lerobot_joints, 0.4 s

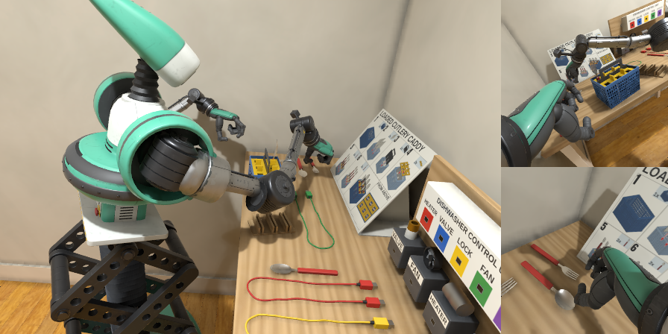R joints 70 3 -48 68 19 -74 62, 685 42 55, 11 26 -96, 98 -20 6, 18, tips 17 24 106, 17 70 108, 6 44 75, -10 40 66, -21 39 60. L joints 3 44 21 131 91 -72 -10, 412 202 117, 7 -49 -87, -73 57 -38, 19, tips 16 -23 107, 17 -71 108, 6 -43 74, -10 -41 66, -21 -40 59. Torso joints 208. Base. Camera -120 -855 583, 45 78 -43, 88 -47 7
{"right_j1.pos": 69.6, "right_j2.pos": 3.0, "right_j3.pos": -48.4, "right_j4.pos": 68.2, "right_j5.pos": 18.7, "right_j6.pos": -74.5, "right_j7.pos": 61.6, "right_grip.pos": 19, "right_thumb_x.pos": 17.1, "right_thumb_y.pos": 23.8, "right_thumb_z.pos": 106.4, "right_index_x.pos": 17.4, "right_index_y.pos": 69.9, "right_index_z.pos": 107.9, "right_middle_x.pos": 6.1, "right_middle_y.pos": 43.6, "right_middle_z.pos": 74.6, "right_ring_x.pos": -9.8, "right_ring_y.pos": 40.0, "right_ring_z.pos": 66.3, "right_little_x.pos": -21.3, "right_little_y.pos": 39.2, "right_little_z.pos": 59.9, "left_j1.pos": 2.7, "left_j2.pos": 43.8, "left_j3.pos": 21.1, "left_j4.pos": 131.3, "left_j5.pos": 90.6, "left_j6.pos": -72.1, "left_j7.pos": -10.3, "left_grip.pos": 20, "left_thumb_x.pos": 16.5, "left_thumb_y.pos": -22.9, "left_thumb_z.pos": 106.7, "left_index_x.pos": 16.8, "left_index_y.pos": -71.3, "left_index_z.pos": 107.7, "left_middle_x.pos": 6.2, "left_middle_y.pos": -43.4, "left_middle_z.pos": 73.9, "left_ring_x.pos": -10.0, "left_ring_y.pos": -40.6, "left_ring_z.pos": 65.6, "left_little_x.pos": -21.3, "left_little_y.pos": -39.5, "left_little_z.pos": 59.1, "t1.pos": 208.0, "forward.pos": 0.0, "left.pos": 0.0, "turn_left.pos": 0.0}

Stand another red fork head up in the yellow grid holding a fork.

{"right_j1.pos": 72.2, "right_j2.pos": -0.9, "right_j3.pos": -49.4, "right_j4.pos": 61.0, "right_j5.pos": 17.1, "right_j6.pos": -74.9, "right_j7.pos": 64.9, "right_grip.pos": 19, "right_thumb_x.pos": 17.2, "right_thumb_y.pos": 23.8, "right_thumb_z.pos": 106.8, "right_index_x.pos": 17.3, "right_index_y.pos": 70.1, "right_index_z.pos": 108.0, "right_middle_x.pos": 6.1, "right_middle_y.pos": 44.1, "right_middle_z.pos": 73.9, "right_ring_x.pos": -9.9, "right_ring_y.pos": 40.0, "right_ring_z.pos": 65.9, "right_little_x.pos": -20.9, "right_little_y.pos": 38.5, "right_little_z.pos": 59.4, "left_j1.pos": 2.5, "left_j2.pos": 43.6, "left_j3.pos": 21.0, "left_j4.pos": 131.1, "left_j5.pos": 90.6, "left_j6.pos": -72.1, "left_j7.pos": -10.5, "left_grip.pos": 21, "left_thumb_x.pos": 16.5, "left_thumb_y.pos": -22.5, "left_thumb_z.pos": 106.4, "left_index_x.pos": 16.8, "left_index_y.pos": -71.4, "left_index_z.pos": 107.6, "left_middle_x.pos": 6.3, "left_middle_y.pos": -43.4, "left_middle_z.pos": 74.0, "left_ring_x.pos": -10.1, "left_ring_y.pos": -40.6, "left_ring_z.pos": 65.1, "left_little_x.pos": -20.9, "left_little_y.pos": -39.6, "left_little_z.pos": 59.2, "t1.pos": 208.3, "forward.pos": 0.0, "left.pos": 0.0, "turn_left.pos": 0.0}
